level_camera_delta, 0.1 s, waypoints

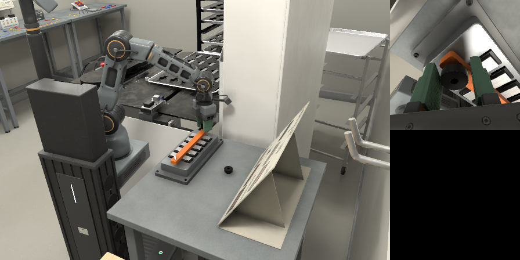R 19 673 1228, 0 100 0, 49 0 -87, 38. Base. Camera 1660, -1 49 87, 100 3 0

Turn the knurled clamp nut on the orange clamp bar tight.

R500500500500471500500 B501500500
